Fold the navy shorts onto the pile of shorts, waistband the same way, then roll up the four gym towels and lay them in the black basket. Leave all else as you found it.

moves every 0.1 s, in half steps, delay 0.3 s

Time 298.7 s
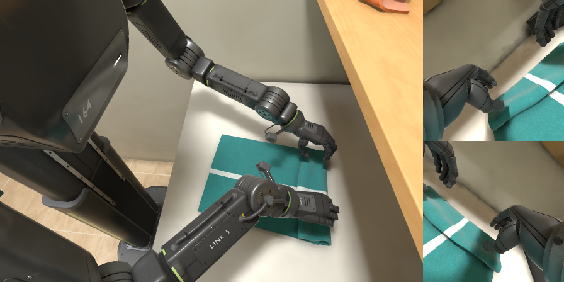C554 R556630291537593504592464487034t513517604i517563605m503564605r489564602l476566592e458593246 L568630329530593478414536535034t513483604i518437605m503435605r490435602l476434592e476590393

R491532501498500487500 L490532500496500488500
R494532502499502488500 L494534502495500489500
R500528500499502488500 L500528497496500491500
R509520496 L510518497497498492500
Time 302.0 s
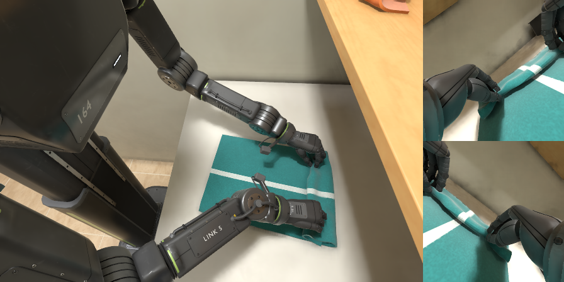C554 R559639291550586502586450486000t513532605i517546606m503544606r489539603l476544592e455595252 L570639328543586473419550531004t512471607i518454606m503454607r490460602l476456592e472594385

Rt501509497i500497499m501494497 L500506500t507449470i497523487m502516491
Rt503525489i498488495m501491495 Lt507451469
Rt506539477i497481490m502487492 Li498526486
Rt508542471i496478487m503486491 L500502500
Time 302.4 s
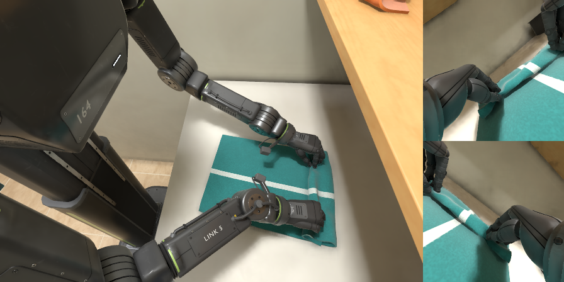C554 R559640291550586502586450486000t512535606i518541605m503541607r489538603l476540592e456595252 L571640328543586473419550531001t512469606i518456606m502455607r490462602l477460592e472594385

R499502498t507533476i495483489
Rt507527479i497482489
Rt507526480
hold
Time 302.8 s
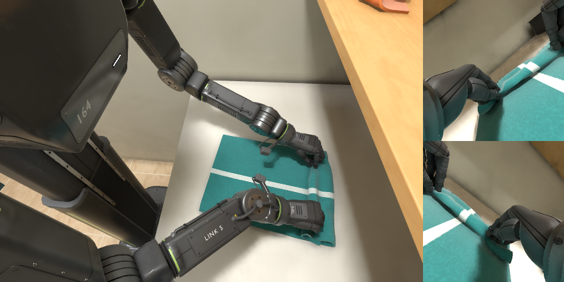C554 R559640291550586502586450486000t511550600i518537604m503538605r489538602l476539592e456595253 L571640328543586473419550531000t513466606i518455606m502456606r490462602l477460592e472594385

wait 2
R502500499499500498500t507524481 L504500499499500498500
R508500497500500497500m502489494 L509500499498500497500
R514498495499500496500 L516498498496500495500
R519496492500500493500 L520498498498500494500
R523498491500500493500 L522498496497500492500
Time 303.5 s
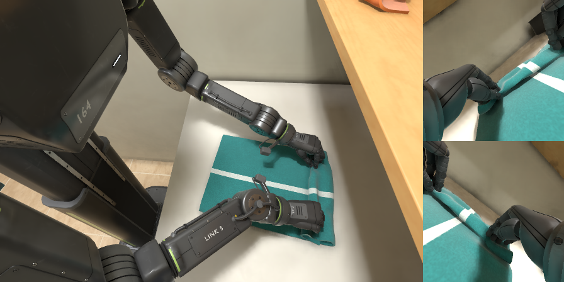C554 R559640290550586502586450487000t511552599i518537604m503536604r490537602l476539592e456595253 L571640328543586473419550531000t513466606i518455606m502456606r490462602l477460592e472594384

R525498490500500493500 L524498495497500492500
R524498492500500493500 L524498495497500492500
R524498492499502491500 L524498495497498492500
R523500494499502491500m501492495 L522500496497498492500
